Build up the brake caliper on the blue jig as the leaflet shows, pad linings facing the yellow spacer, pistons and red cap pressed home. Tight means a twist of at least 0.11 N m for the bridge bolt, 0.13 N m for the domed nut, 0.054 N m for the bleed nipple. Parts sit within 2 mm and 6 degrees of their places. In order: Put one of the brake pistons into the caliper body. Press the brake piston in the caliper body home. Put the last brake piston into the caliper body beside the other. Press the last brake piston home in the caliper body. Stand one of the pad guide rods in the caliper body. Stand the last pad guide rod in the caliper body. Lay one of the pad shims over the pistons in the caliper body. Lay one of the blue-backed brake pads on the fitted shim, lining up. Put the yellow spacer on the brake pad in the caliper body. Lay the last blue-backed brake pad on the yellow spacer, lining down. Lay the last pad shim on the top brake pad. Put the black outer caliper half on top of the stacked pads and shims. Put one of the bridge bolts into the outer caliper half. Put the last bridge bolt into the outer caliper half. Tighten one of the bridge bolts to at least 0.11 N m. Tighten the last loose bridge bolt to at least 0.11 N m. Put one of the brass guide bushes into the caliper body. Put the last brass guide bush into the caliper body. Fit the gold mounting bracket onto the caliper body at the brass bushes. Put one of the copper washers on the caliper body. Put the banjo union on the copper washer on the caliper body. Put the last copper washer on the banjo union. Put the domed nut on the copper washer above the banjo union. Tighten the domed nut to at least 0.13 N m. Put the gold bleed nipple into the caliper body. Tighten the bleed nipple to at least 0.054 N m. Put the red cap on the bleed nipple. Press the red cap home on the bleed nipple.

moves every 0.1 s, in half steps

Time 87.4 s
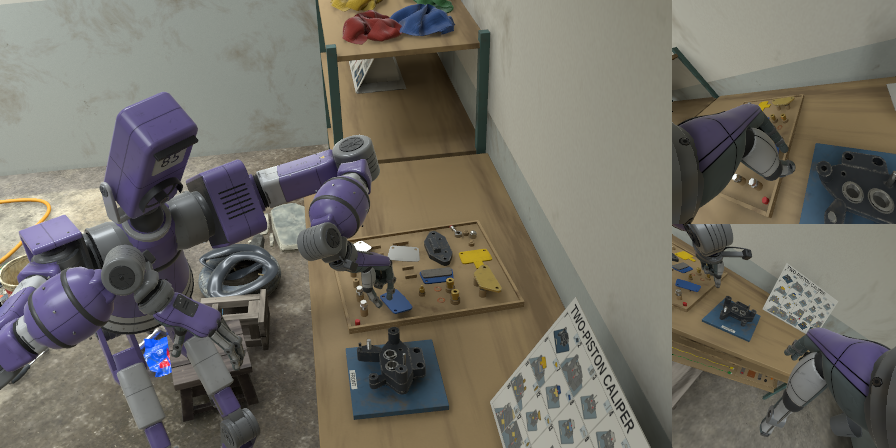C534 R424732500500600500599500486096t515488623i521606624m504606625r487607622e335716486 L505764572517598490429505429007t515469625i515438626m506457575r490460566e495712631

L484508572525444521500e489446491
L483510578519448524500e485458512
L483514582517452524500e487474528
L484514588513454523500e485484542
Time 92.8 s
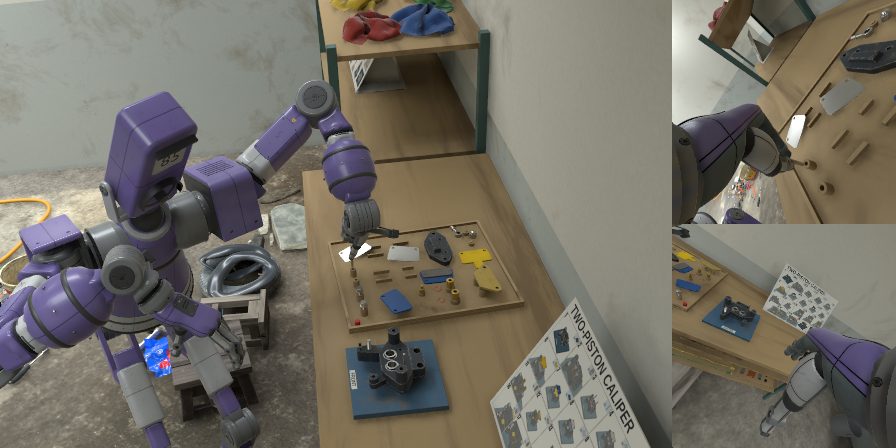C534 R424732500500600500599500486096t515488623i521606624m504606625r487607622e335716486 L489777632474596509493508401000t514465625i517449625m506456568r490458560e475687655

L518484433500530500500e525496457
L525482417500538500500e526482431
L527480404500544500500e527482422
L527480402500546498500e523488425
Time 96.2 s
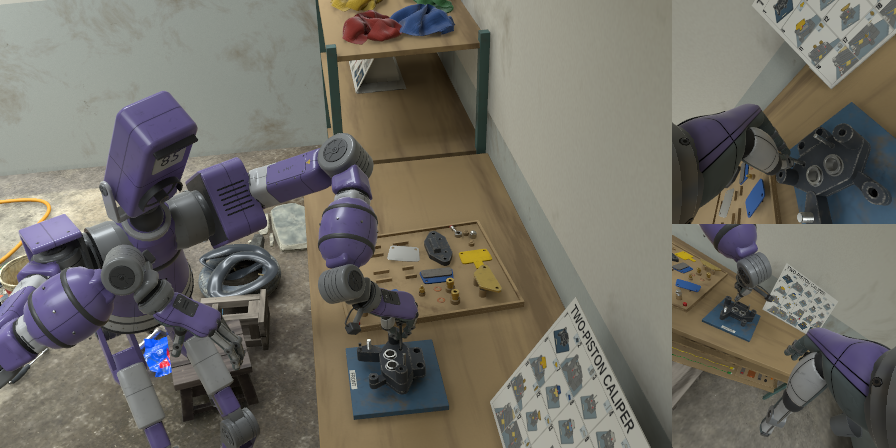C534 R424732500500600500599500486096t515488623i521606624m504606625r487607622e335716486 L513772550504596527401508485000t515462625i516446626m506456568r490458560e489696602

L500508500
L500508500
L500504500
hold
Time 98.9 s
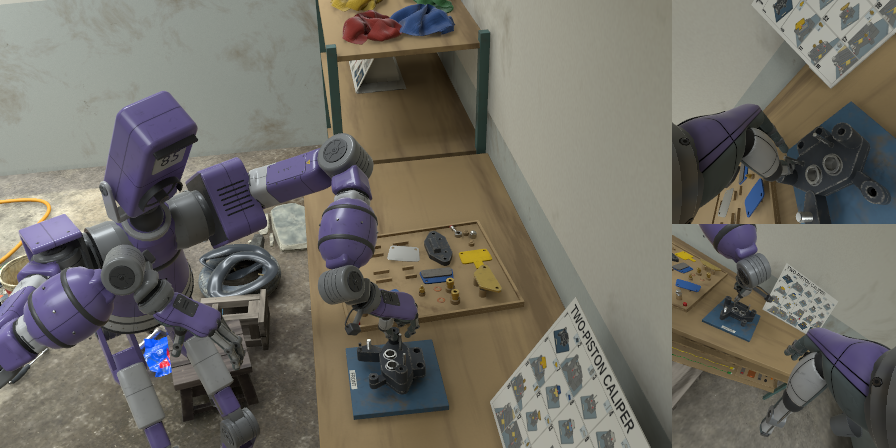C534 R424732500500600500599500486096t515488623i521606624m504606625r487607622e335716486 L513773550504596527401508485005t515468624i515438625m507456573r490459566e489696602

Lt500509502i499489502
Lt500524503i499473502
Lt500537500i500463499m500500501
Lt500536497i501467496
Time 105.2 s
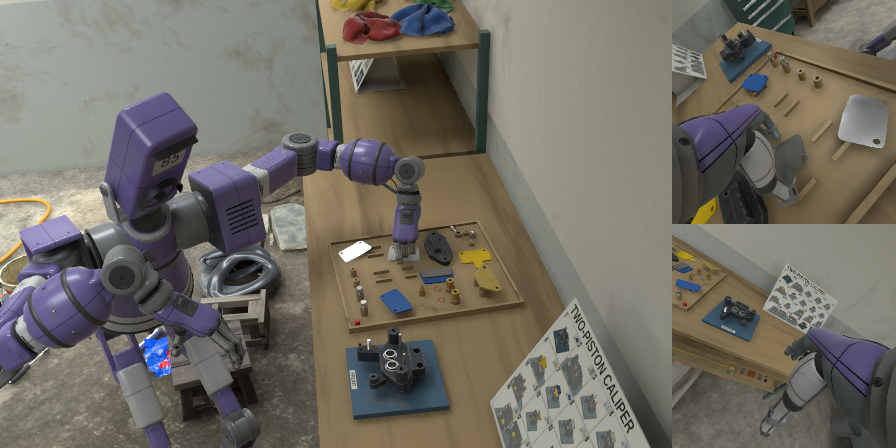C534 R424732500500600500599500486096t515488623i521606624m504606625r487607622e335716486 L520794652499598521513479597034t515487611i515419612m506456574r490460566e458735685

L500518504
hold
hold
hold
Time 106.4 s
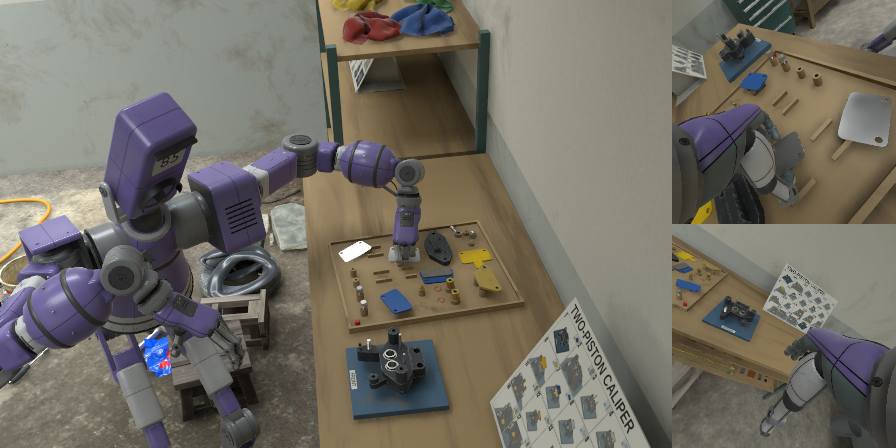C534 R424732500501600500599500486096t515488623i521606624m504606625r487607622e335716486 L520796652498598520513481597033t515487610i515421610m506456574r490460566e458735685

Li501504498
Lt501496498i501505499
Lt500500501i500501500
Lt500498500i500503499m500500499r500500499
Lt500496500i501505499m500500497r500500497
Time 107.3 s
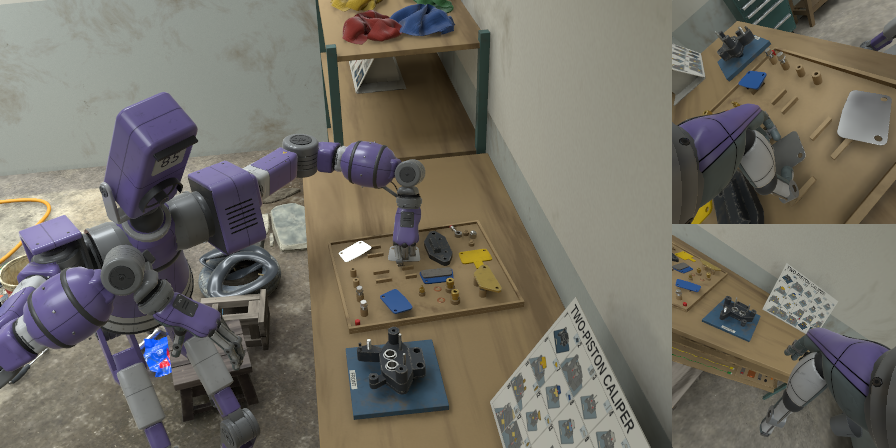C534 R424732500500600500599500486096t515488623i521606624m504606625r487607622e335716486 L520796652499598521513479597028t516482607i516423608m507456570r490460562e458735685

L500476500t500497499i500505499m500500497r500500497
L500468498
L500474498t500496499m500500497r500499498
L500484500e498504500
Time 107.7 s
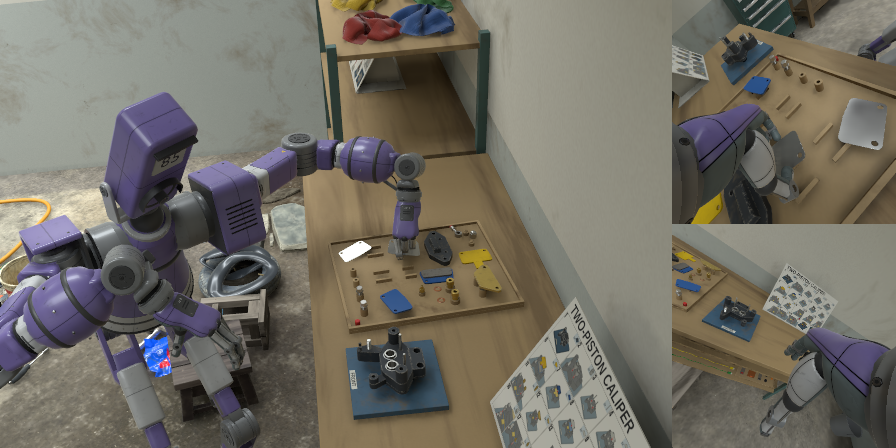C534 R424732500500600500599500486096t515488623i521606624m504606625r487607622e335716486 L520791652499598521513479597028t516482607i516423608m507456566r490459559e458735685

Le500516498
L500496500
hold
hold
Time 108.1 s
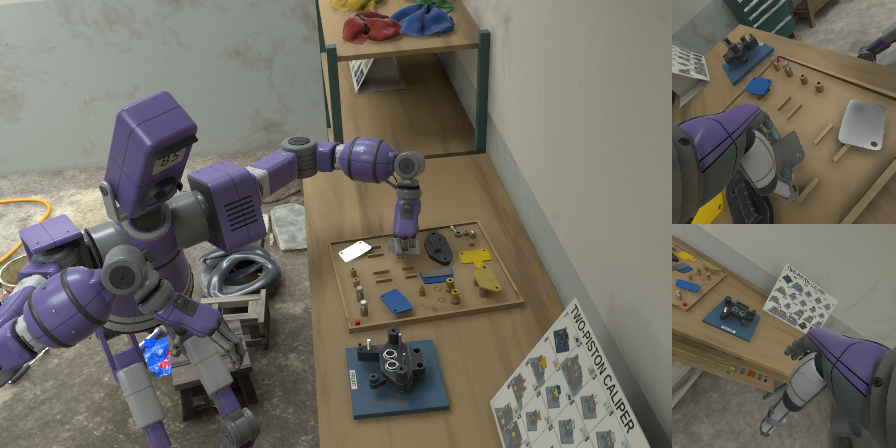C534 R424732500500600500599500486096t515488623i521606624m504606625r487607622e335716486 L520790652498598521513479597028t516482607i516423608m507456565r490459559e458737685

hold
L498496480498508500500m500500501
L495490456498518498500r500500501
L492484430496528498500
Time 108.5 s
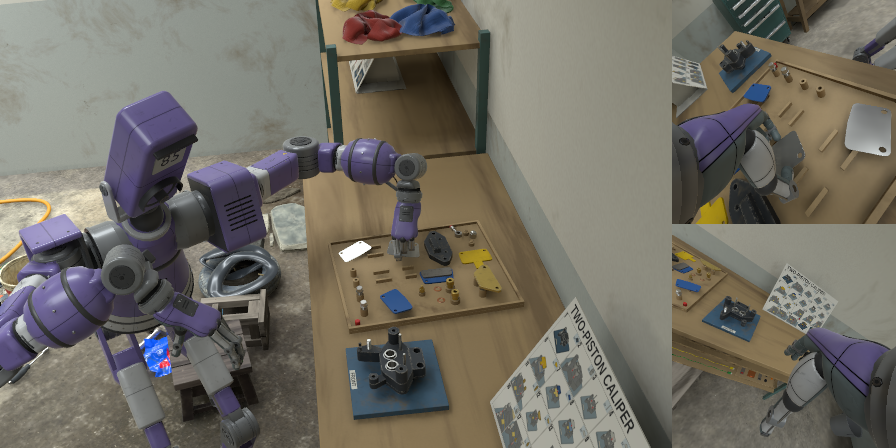C534 R424732500500600500599500486096t515488623i521606624m504606625r487607622e335716486 L519789646501598520521480596028t516482607i516423608m507456566r490459559e459737684

L488478411494534499500m500500501
L486476401494536499500
L488476399494538499500
L488476401492538499500
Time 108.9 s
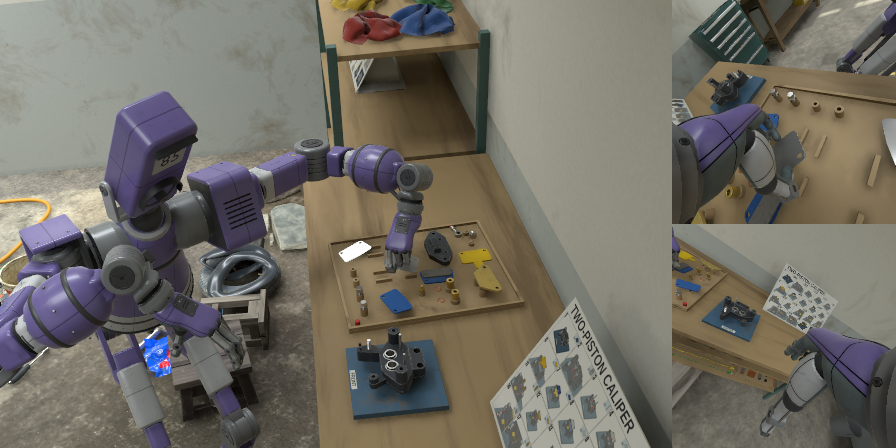C534 R424732500500600500599500486096t515488623i521606624m504606625r487607622e335716486 L517784626506599515545484588028t516482607i516423608m507456567r490459560e467736679

L488476401492540499500
L488476401494540499500
L488476401494538501500
L488478401492536501500
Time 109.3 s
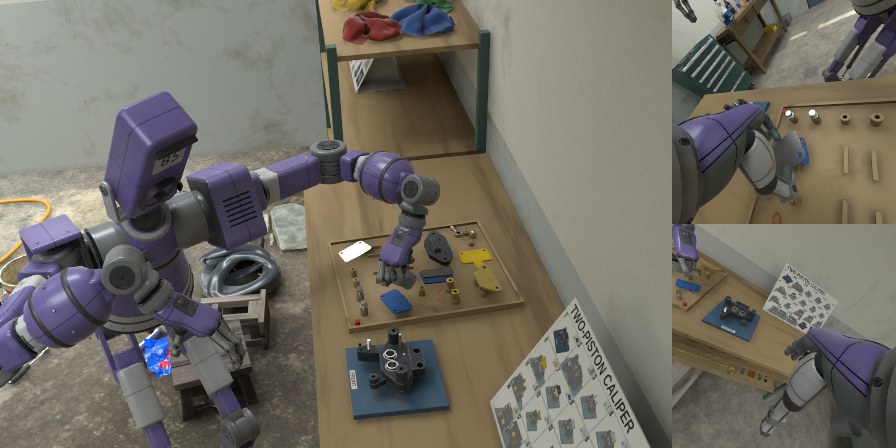C534 R424732500500600500599500486096t515488623i521606624m504606625r487607622e335716486 L515779605510599508568487572028t516482607i516423608m507456567r490459560e477733669

L488476401492538501500
L489476403492538503500
L488476401494538503500
L489478403494538503500
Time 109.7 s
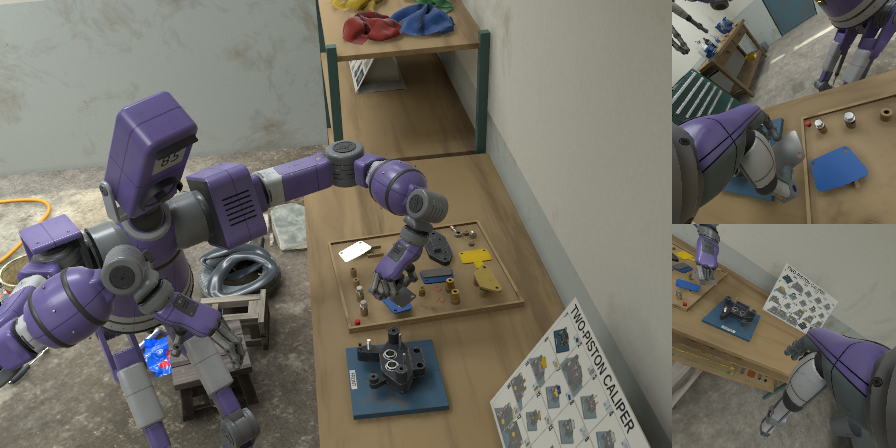C534 R424732500500600500599500486096t515488623i521606624m504606625r487607622e335716486 L512774584510600501586491551028t516482607i516423608m507456567r490459560e488727654

L488476399492540503500e542472407
L490476400492538503500e535478403
L490478400494538503500
L490476400494538503500
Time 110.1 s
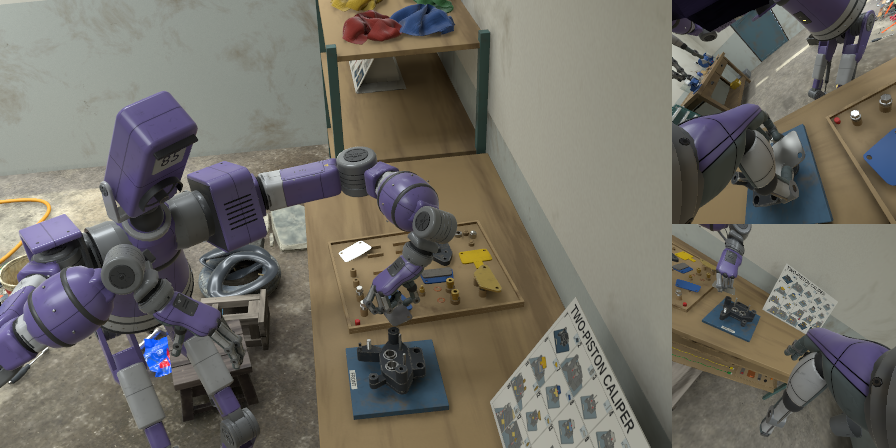C534 R424732500500600500599500486096t515488623i521606624m504606625r487607622e335716486 L510769563506600494597495526028t516482607i516423608m507456567r490459560e495721634

L489478403494538503500
L490486415496532502500
L492498430496526502500
L497516454498518502500
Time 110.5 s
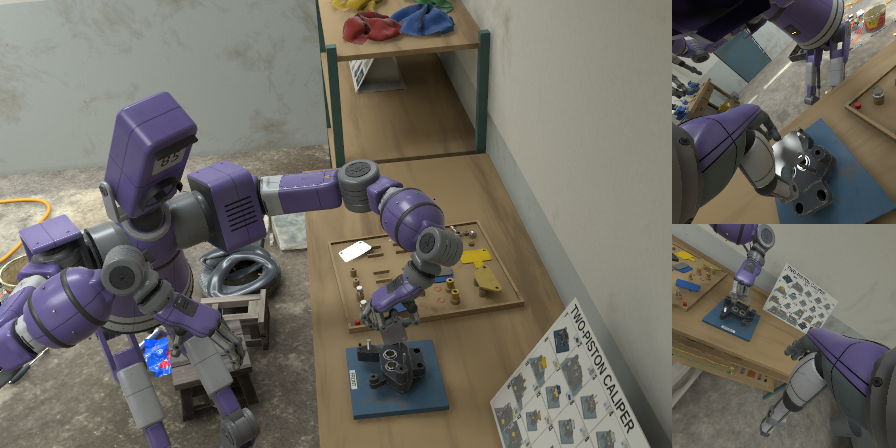C534 R424732500500600500599500486096t515488623i521606624m504606625r487607622e335716486 L508767546502600490600498504028t516482607i516423608m507456567r490459560e497718613

L499530474498510502500
L501528490500504500500
L500518498
L500506500
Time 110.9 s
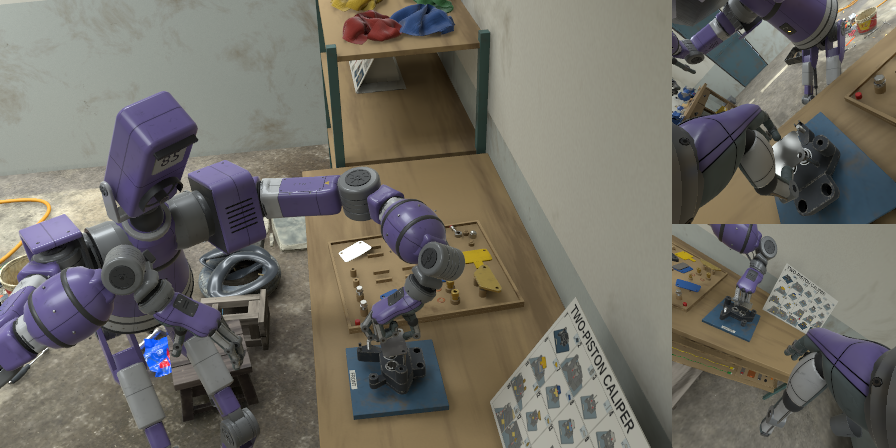C534 R424732500500600500599500486096t515488623i521606624m504606625r487607622e335716486 L508772544502600491600498501028t516482607i516423608m507456567r490459560e496720607

hold
hold
L500500500
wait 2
L500502502
L502502502498498500500
L502504502
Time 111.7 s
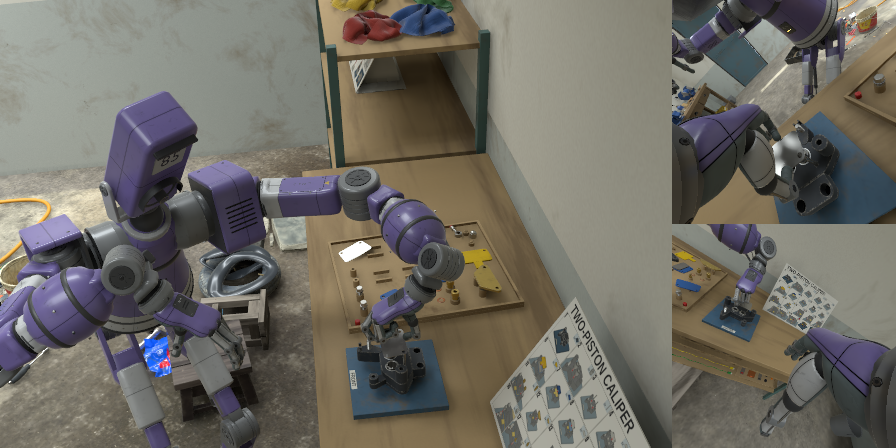C534 R424732500500600500599500486096t515488623i521606624m504606625r487607622e335716486 L508773544502599490600498502028t516482607i516423608m507456567r490459560e497720608

L502502502498498502500
L500502502
L500502502
L500504502
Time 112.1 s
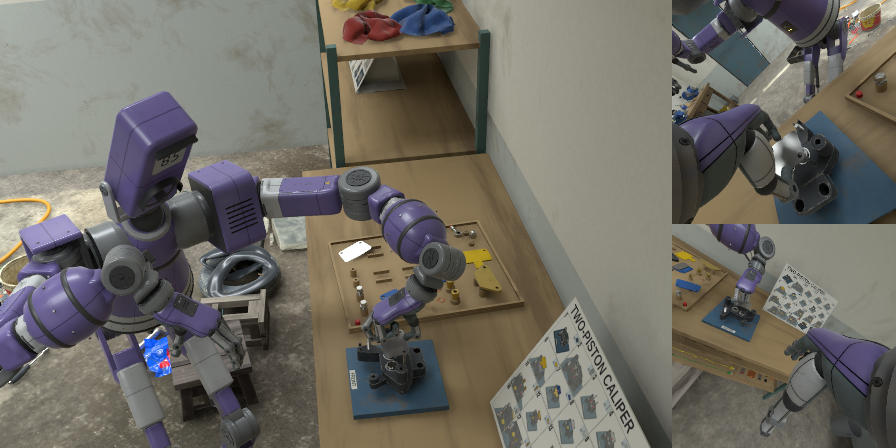C534 R424732500500600500599500486096t515488623i521606624m504606625r487607622e335716486 L508773545501599489600499502028t516482607i516423608m507456567r490459560e497720608

L500506500
L500508500
L500508500
hold
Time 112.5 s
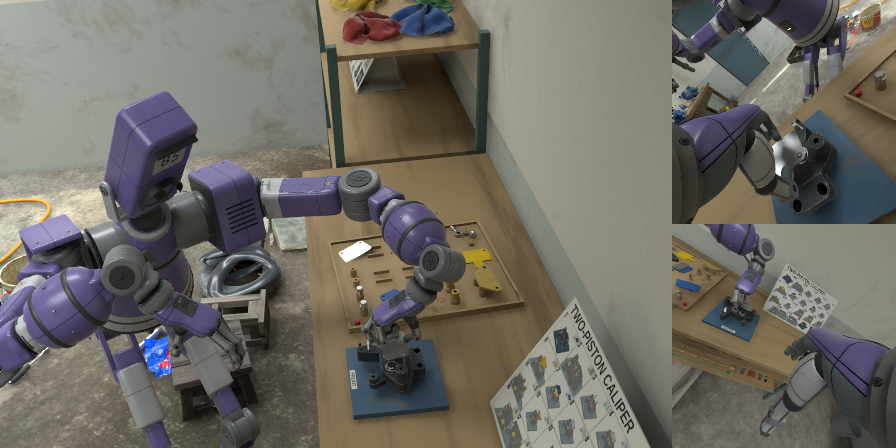C534 R424732500500600500599500486096t515488623i521606624m504606625r487607622e335716486 L508775545501599489600499502028t516482607i516423608m507456567r490459560e497721608

hold
hold
L500510500
L500522500
L500528500
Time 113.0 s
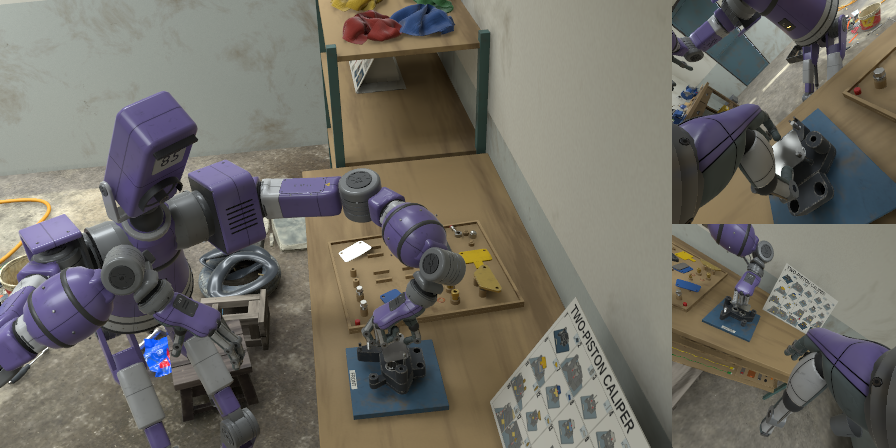C534 R424732500500600500599500486096t515488623i521606624m504606625r487607622e335716486 L508777545501599489600499502028t516482607i516423608m507456567r490459560e497722608

L500528500
L500528500
L500524500
L500516500
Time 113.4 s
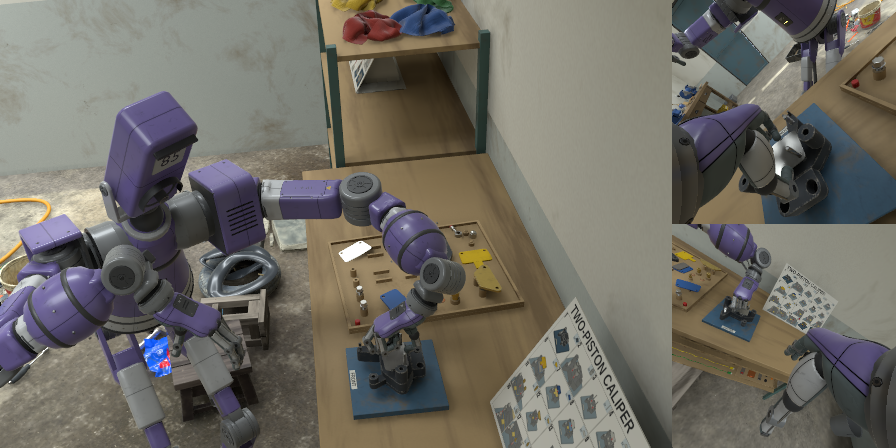C534 R424732500500600500599500486096t515488623i521606624m504606625r487607622e335716486 L509783545501599489600499502028t516482607i516423608m507456567r490459560e497724608

L500506500
hold
hold
Lt500498500i500502500
Lt499500500i500501500
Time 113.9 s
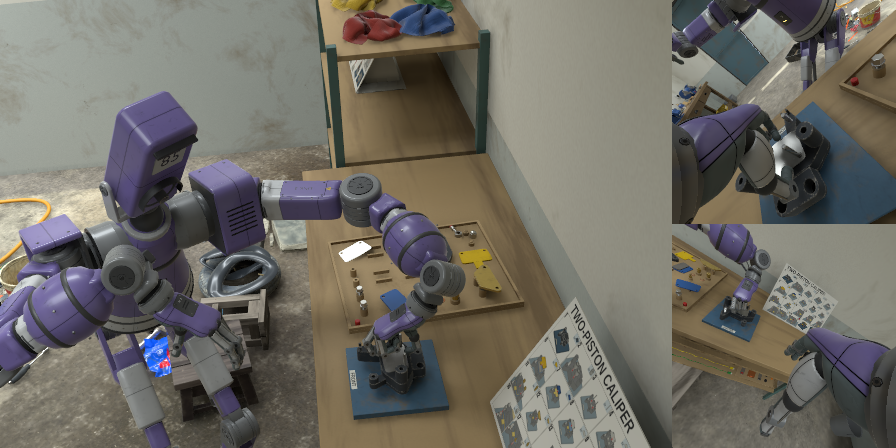C534 R424732500500600500599500486096t515488623i521606624m504606625r487607622e335716486 L509783545501599489600499502028t516482607i516423608m507456567r490459560e497724608

Lt500501500i500499500
L500496500500498500500t500502500i500498500
L500476500t500503501i499497502
L500454500500500500500t499504503i499496504
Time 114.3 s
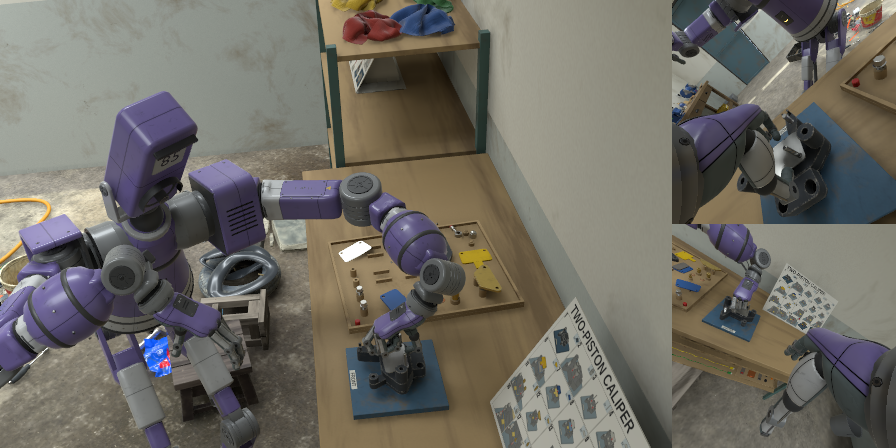C534 R424732500500600500599500486096t515488623i521606624m504606625r487607622e335716486 L509782545501599489600499503030t516484607i516422608m507456567r490459560e497724608

L500432502m500500501r500500501
L503420508500496500500m500500504r500501503
L509438525500486500500t500501501m500500505r500501505
L517462546502476500500m500500505
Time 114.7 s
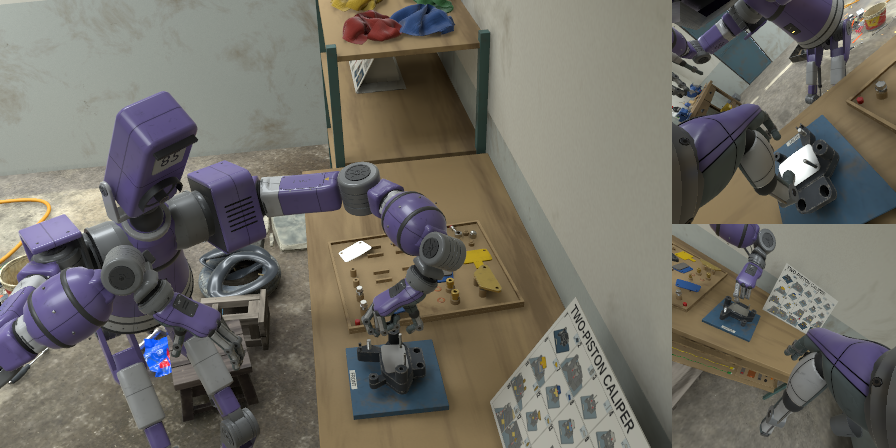C534 R424732499500600500599500486096t515488623i521606624m504606625r487607622e335716486 L509768547502599489600499507035t515487610i515419612m507456570r490459562e497718612

L523496564502464502500r500500503
L527516575502458502500m500500502r500500502
L530528583504454502500
L530528585504452502500
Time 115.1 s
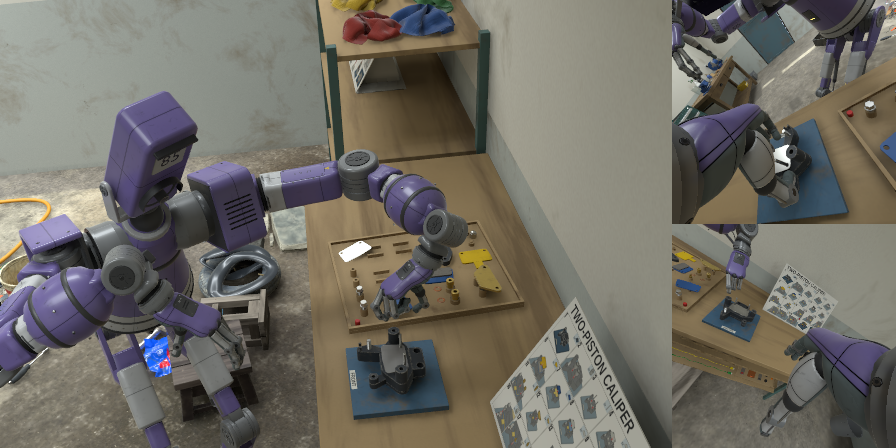C534 R424732500501600500599500486096t515488623i521606624m504606625r487607622e335716486 L515769562504600492594499535035t515487610i515419612m506456573r490460566e496720630

L532530587502450502500m500500501
L532530587502450502500
L532530589502450502500
L532530587502452502500
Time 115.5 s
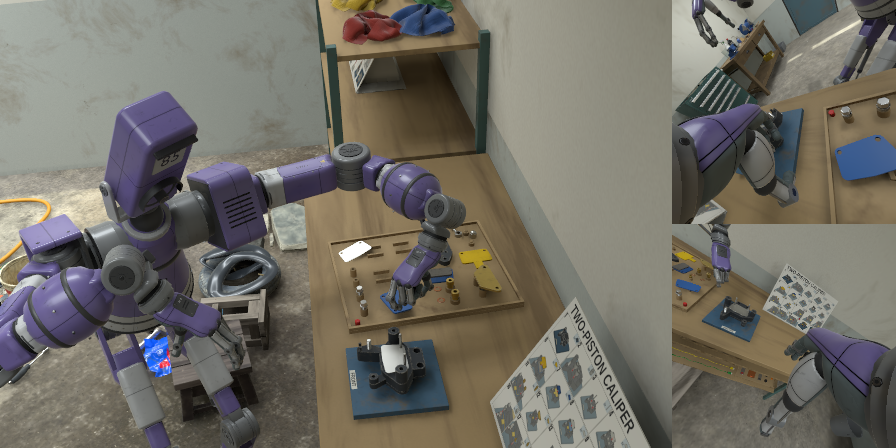C534 R424732500501600500599500486096t515488623i521606624m504606625r487607622e335716486 L521775580505600495576500565035t515487610i515419612m506456574r490460566e491725648

L532530589502450502500
L532530587502450504500
L530528585502452504500
L532530585502452502500e464514553
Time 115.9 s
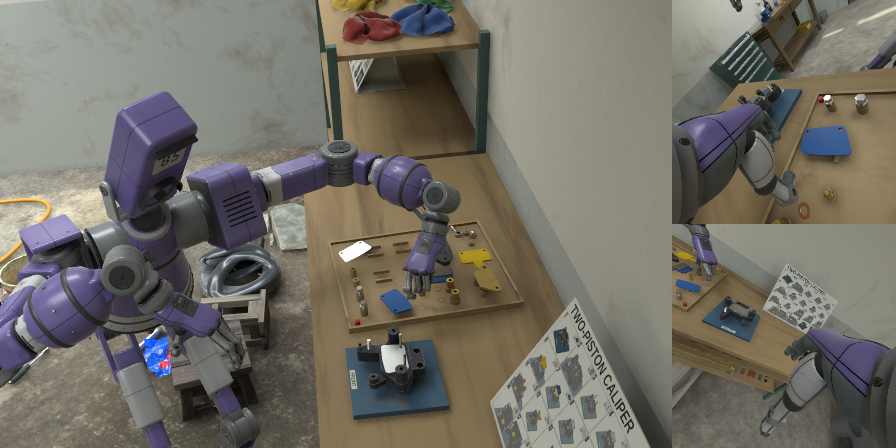C534 R424732500501600500599500486096t515488623i521606624m504606625r487607622e335716486 L528782598503600498548500588035t515487610i515419612m506456574r490460566e483730662

L532530587502452502500e463508549
L532528587502452502500
L532528587502452504500
L532528585500454504500
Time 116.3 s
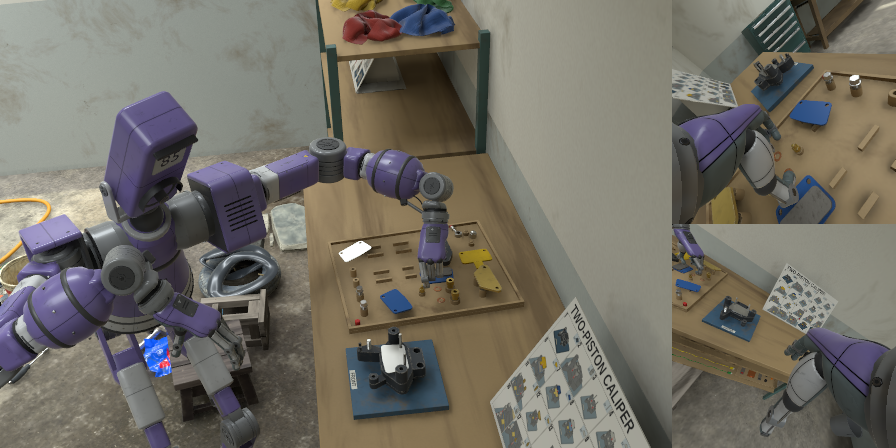C534 R424732500501600500599500486096t515488623i521606624m504606625r487607622e335716486 L534788616502600501514499599035t515487610i515419612m506456574r490460566e476733671

L524524568500462502500
L518518548500472500500
L511510527500484500500
L506504513500492500500
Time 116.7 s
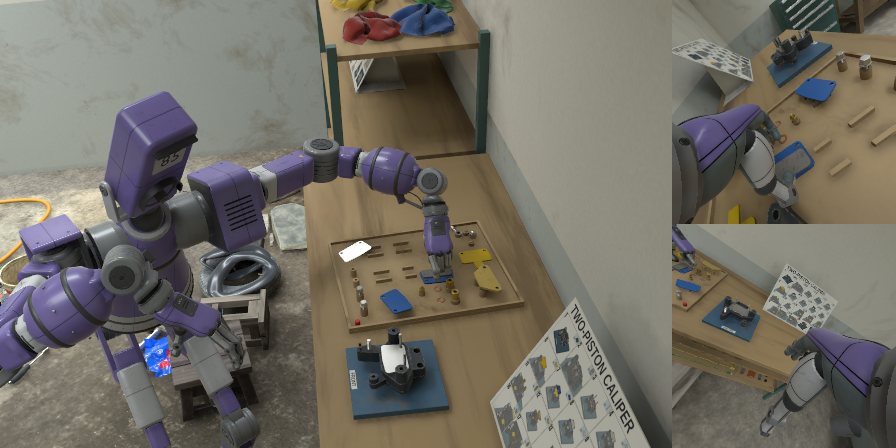C534 R424732500501600500599500486096t515488623i521606624m504606625r487607622e335716486 L538791627500600500493500600035t515487610i515419612m506456574r490460566e472734675

hold
L500500502
hold
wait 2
L502512500502500500500
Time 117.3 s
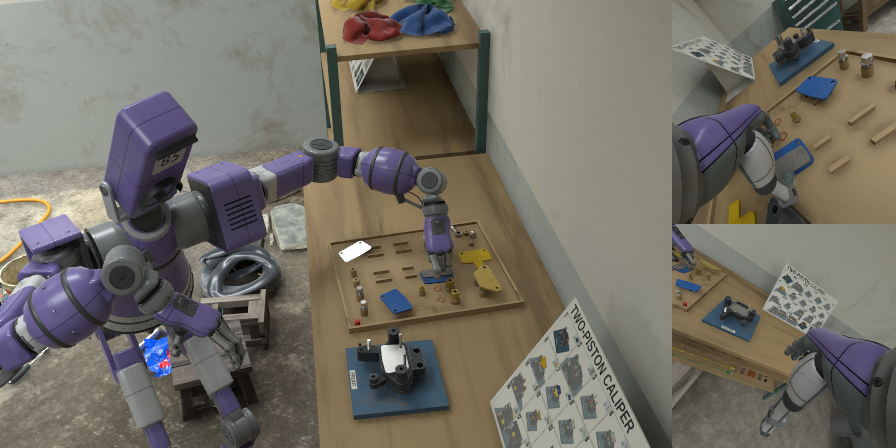C534 R424732500500600500599500486096t515488623i521606624m504606625r487607622e335716486 L539792628500600501492500600035t515487610i515419612m506456574r490460566e471734675

L502526500
L502532500502500502500
L500528500e504494496
L500516500500500500500
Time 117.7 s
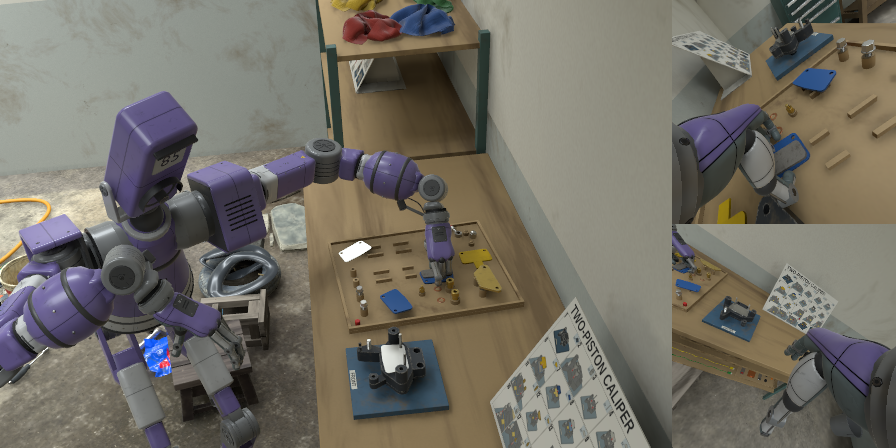C534 R424732500501600500599500486096t515488623i521606624m504606625r487607622e335716486 L539797628500600501492499600034t515487610i515420611m506456574r490460566e473734674

hold
Li500499501
hold
Lt501497497i501502497
Lt501495496i501505497
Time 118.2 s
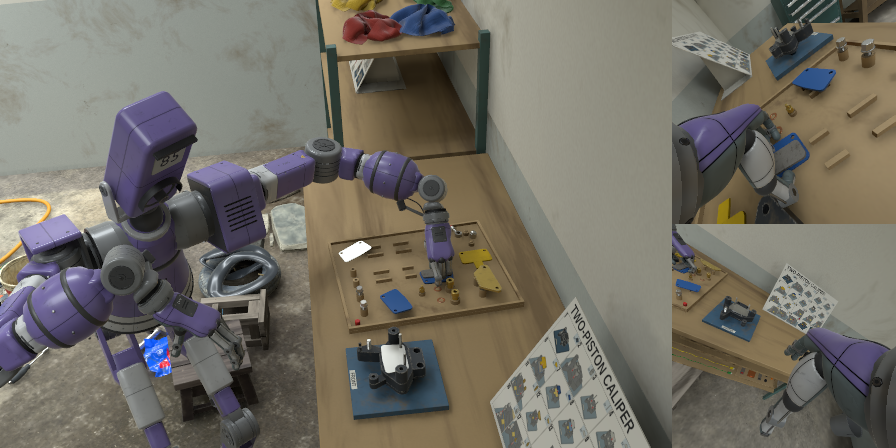C534 R424732500500600500599500486096t515488623i521606624m504606625r487607622e335716486 L539797628500600501492499600033t515486609i515420609m506456574r490460566e473734674

hold
Lt501495498i501505499
Lt500499500i500502500
Lt500497500i501504499m500500498r500500498
Lm500500497r500500497
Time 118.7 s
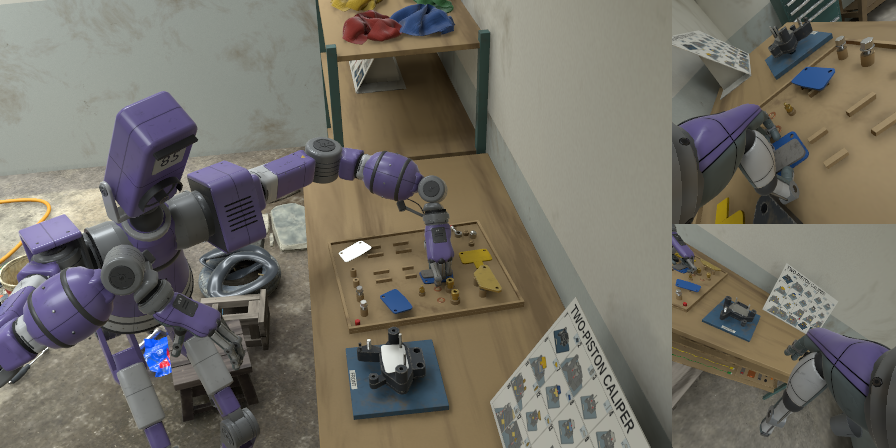C534 R424732500500600500599500486096t515488623i521606624m504606625r487607622e335716486 L539798628500600502492498600029t516483607i516422608m506456573r490460565e473734674

L500496500t500496499i501506499
L500486500m500500497r500500497
L500474500
L500466498t500494498m500500497r500499498
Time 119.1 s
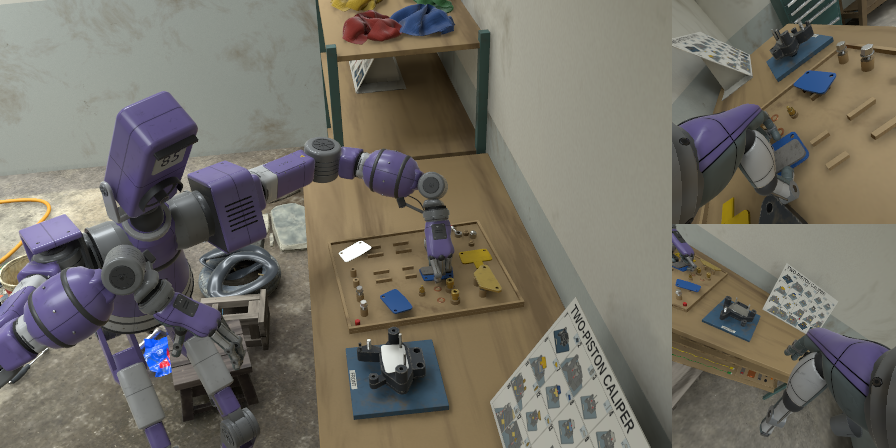C534 R424732500500600500599500486096t515488623i521606624m504606625r487607622e335716486 L539794628500600502492498600029t516483607i516422608m507456570r490460562e472734674

L500472498i501507498m500500497r500499498
L500482500
Lt500493498i501509497m500500497r500499498
L500496500
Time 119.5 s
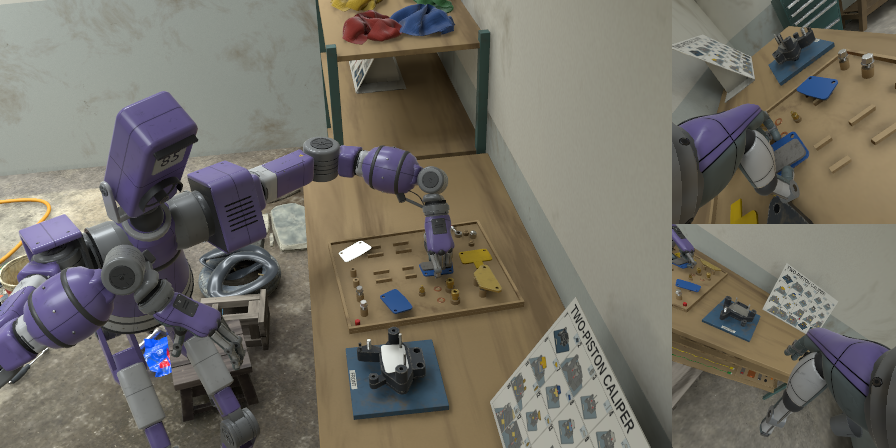C534 R424732500500600500599500486096t515488623i521606624m504606625r487607622e335716486 L539791628500600502492498600029t517483607i516422608m507456567r490458559e472734675

Lt500492498i501510497m500500497r500499498
hold
Lt499491498i501511497m500499498r500499498
hold
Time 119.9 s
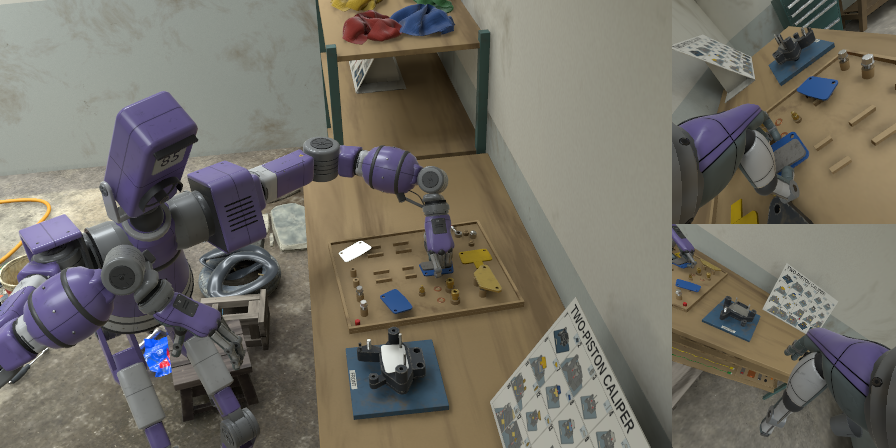C534 R424732500500600500599500486096t515488623i521606624m504606625r487607622e335716486 L539791628500600502492498600029t516483608i516422608m507456564r490457557e472734675

hold
L497484494500496500500
L494470485500492500500t501489497i502511496m500500499r500500499
L488468467500484500500
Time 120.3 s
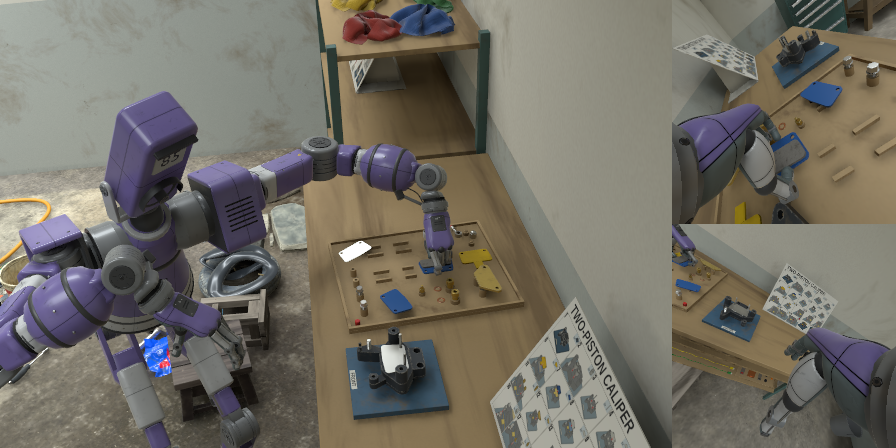C534 R424732500500600500599500486096t515488623i521606624m504606625r487607622e335716486 L538787626500600502488498599029t516483608i516423608m507455563r490457556e471733676

L482476450500474500500
L476480430500466500500
L472478419498460500500
L470476411498454500500e494506503
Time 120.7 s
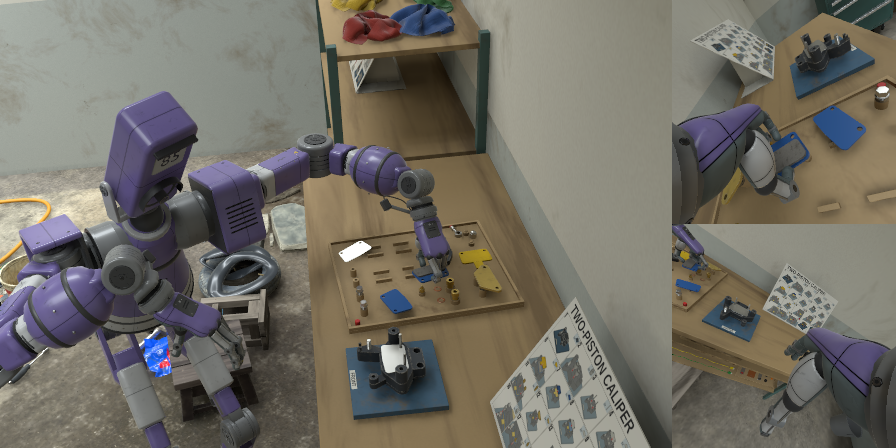C534 R424732500500600500599500486096t515488623i521606624m504606625r487607622e335716486 L533783611499600501463498593029t517483608i516423608m507455563r490457556e468732678

L468476413498454502500e502510498
L470476413498454500500
L470478413498454500500
L468476411498454500500
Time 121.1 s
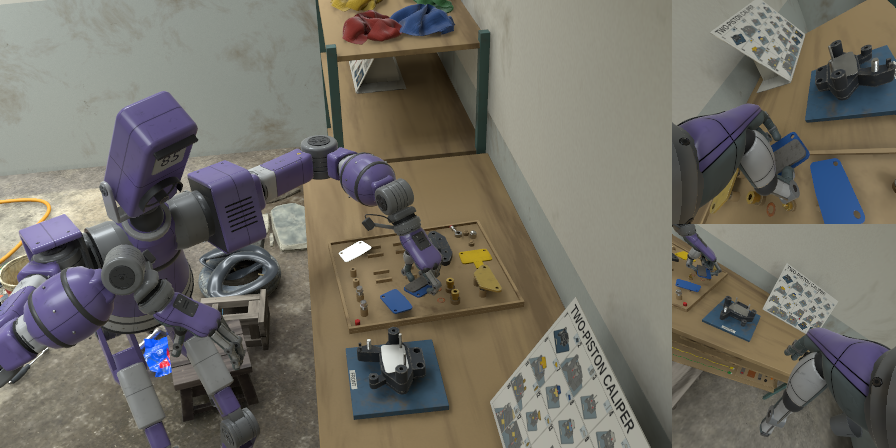C534 R424732500500600500599500486096t515488623i521606624m504606625r487607622e335716486 L527778593499600500435499576029t517483608i516423608m507455563r490457556e471733676

L468474411498454500500
L470476415498454500500
L470476413498454500500
L470476411498454500500
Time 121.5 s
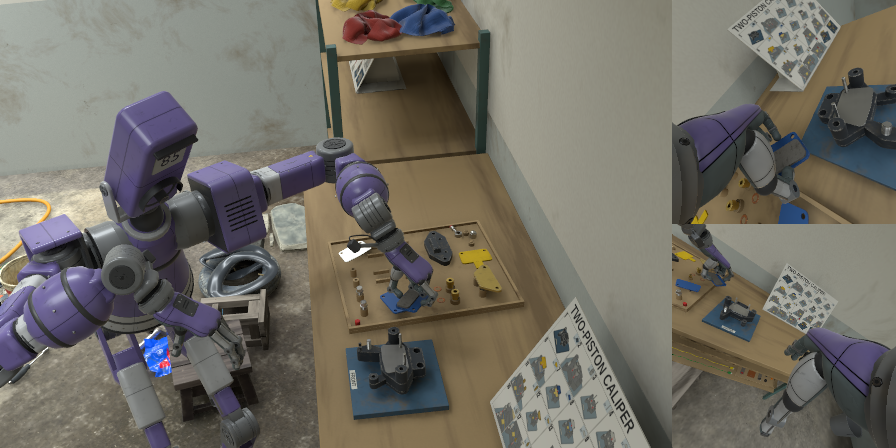C534 R424732500500600500599500486096t515488623i521606624m504606625r487607622e335716486 L520773575499600499415499552029t517483608i516423608m507455563r490457556e482729664

L470476413498454500500
L470478413498454500500
L470476411498454500500
L470478411498454500500e541474370
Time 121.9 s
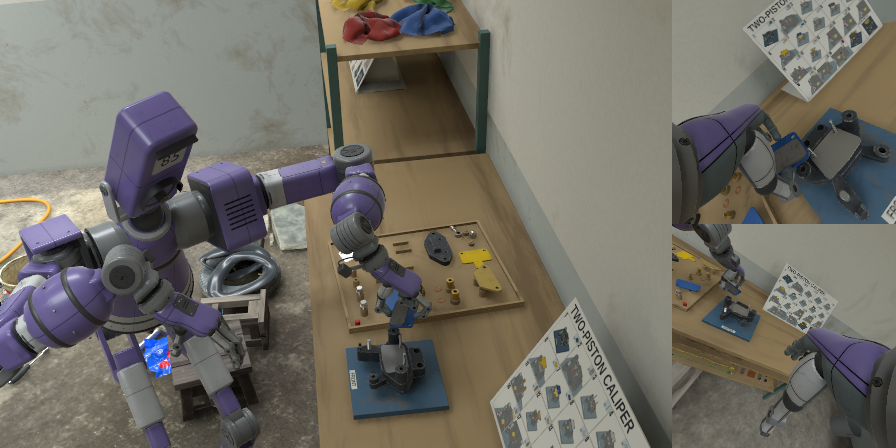C534 R424732500500600500599500486096t515488623i521606624m504606625r487607622e335716486 L514768557499600498402500522029t517483608i516423608m507455563r490457556e493723642

L470480419500456500500
L472492429500462502500
L479502444500472500500e504476413
L488520465500482500500e502488445
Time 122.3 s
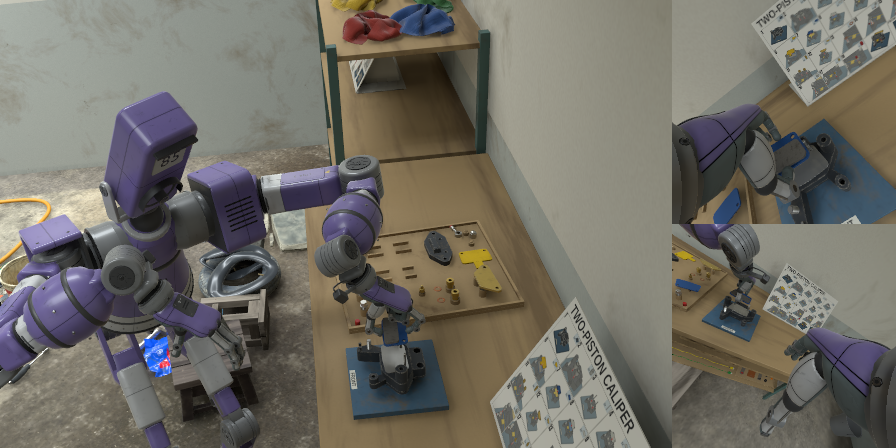C534 R424732500500600500599500486096t515488623i521606624m504606625r487607622e335716486 L509768543500600498400500497029t517483608i516423608m507455563r490457556e497719620

L494526481498490498500e499496470
L497526494e501506492
L500514498500500500500
L500504500
